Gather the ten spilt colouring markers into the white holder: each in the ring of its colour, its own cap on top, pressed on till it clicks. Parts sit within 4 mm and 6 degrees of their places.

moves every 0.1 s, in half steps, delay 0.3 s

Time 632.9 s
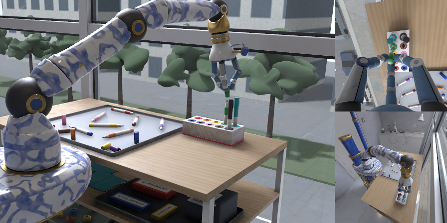C515 R552564585518598498405516472010t500485646i511507646m490506646e475512539

R502506501
R501512503499500502500
R499518502
R500520500
R498522499
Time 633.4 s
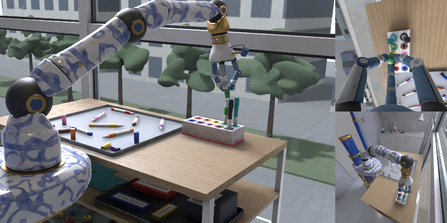C515 R552565586518598498405517472010t500485646i511507646m490506646e475512539

R500526500
R500524500
R500520500
R500514500
R500510500
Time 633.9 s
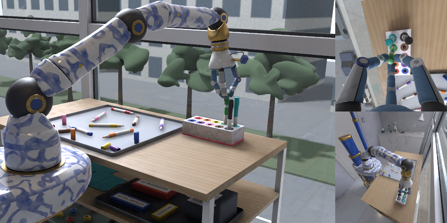C515 R551571586517598497405516472010t500485646i511507646m490506646e475512539

Rt499508496i491493494m507497496
Rt499509496i489492494m508496496
Rt499510495i488492493m509496495
Rt499510495i488492494
Rt499508497i491494496m506497497
R500506500t500502499i497498499m502499499
R500502500t500499500i501500500m499500500
R502500501t500499500m499501500
R500494500t500498500i502501500m498501500
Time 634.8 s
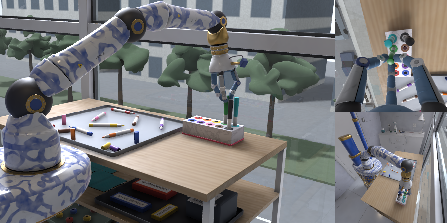C515 R551573586518598498405516472010t500485646i511507646m490506645e474512539

R500484500t500498500i502501500m498501500
R496472502502506501500t500494499i506503499m493504500
R488470507505528503500t500489500i511506500m488507501
R480470513508554503500i511506500m488507501
R469480518511578502500m491505501
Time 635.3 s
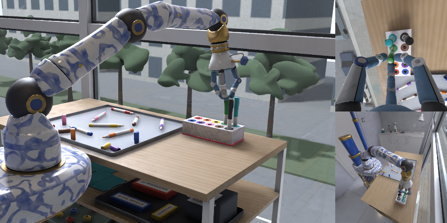C515 R551571586517598498405516473016t500482646i514508646m488507646e475512539

R461490522513592502500
R455496525513600502500t500499500
R451502528512602503500
R449506531511602502500
R445510533511602502500
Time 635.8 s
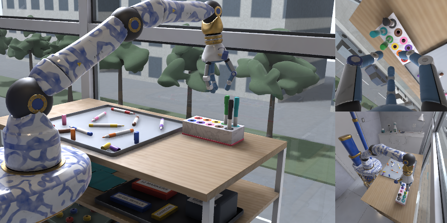C515 R544565590514599497407514535041t500471646i525514646m475514647e472511542

R438512536511600502500
R437514538509598501500
R433518540506600502500
R432522541506598502500e457496532
R428524544506598502500
